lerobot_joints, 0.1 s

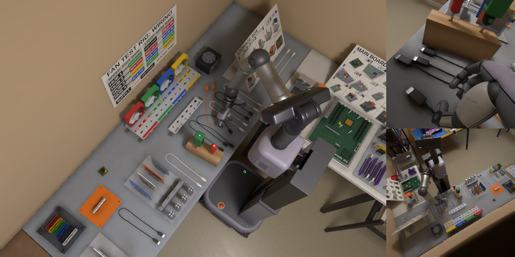R joints 114 24 4 110 39 -37 -124, 307 -111 840, -45 10 -89, 23 97 0, 13, tips 14 22 91, 14 58 92, 5 36 62, -8 34 56. Torso joints 826. Base. Camera 123 560 2443, 18 -32 -93, -80 -60 5
{"j1.pos": 113.5, "j2.pos": 24.0, "j3.pos": 3.6, "j4.pos": 110.1, "j5.pos": 38.7, "j6.pos": -37.0, "j7.pos": -123.6, "grip.pos": 16, "thumb_x.pos": 14.3, "thumb_y.pos": 21.8, "thumb_z.pos": 91.0, "index_x.pos": 14.4, "index_y.pos": 57.6, "index_z.pos": 91.7, "middle_x.pos": 5.4, "middle_y.pos": 36.4, "middle_z.pos": 62.0, "ring_x.pos": -8.2, "ring_y.pos": 34.1, "ring_z.pos": 55.7, "t1.pos": 826.3, "forward.pos": 0.0, "left.pos": 0.0, "turn_left.pos": 0.0}

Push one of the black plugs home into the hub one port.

{"j1.pos": 113.5, "j2.pos": 19.5, "j3.pos": 1.2, "j4.pos": 106.1, "j5.pos": 38.1, "j6.pos": -46.6, "j7.pos": -117.3, "grip.pos": 15, "thumb_x.pos": 14.2, "thumb_y.pos": 22.0, "thumb_z.pos": 91.0, "index_x.pos": 14.3, "index_y.pos": 58.0, "index_z.pos": 91.6, "middle_x.pos": 5.5, "middle_y.pos": 36.5, "middle_z.pos": 61.6, "ring_x.pos": -8.2, "ring_y.pos": 34.1, "ring_z.pos": 55.8, "t1.pos": 825.7, "forward.pos": 0.0, "left.pos": -0.1, "turn_left.pos": 0.0}
